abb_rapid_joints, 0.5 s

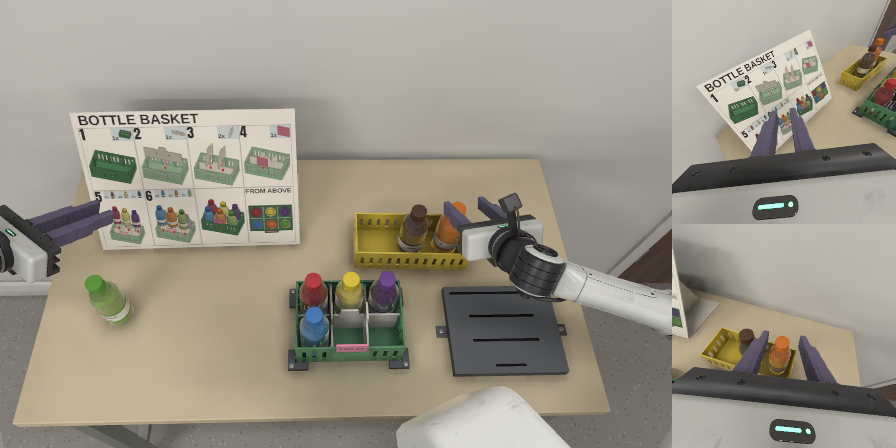R joints 92 52 -84 117 -135 72 69, 608 -205 988, 81 3 -58, 3 -100 0, 56. L joints 92 64 -72 51 -52 72 -59, 642 444 1049, 62 -60 -51, -70 -72 0, 22. Torso joints 272. Base. Camera 112 141 1812, 51 -10 -85, -15 -99 3
T_ROB_R: MoveAbsJ [91.9,52.5,-84.3,117.3,-135.3,72.0,69.0], vmax, fine, tool0;
T_ROB_R: g_MoveTo 56.1;
T_ROB_L: MoveAbsJ [91.6,63.6,-72.4,51.4,-51.9,72.0,-59.2], vmax, fine, tool0;
T_ROB_L: g_MoveTo 22.3;
Set_torso [272.5];
Set_base [0.0,0.0,0.0];

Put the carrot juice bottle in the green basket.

T_ROB_R: MoveAbsJ [87.9,50.9,-85.7,113.6,-139.8,68.3,69.6], vmax, fine, tool0;
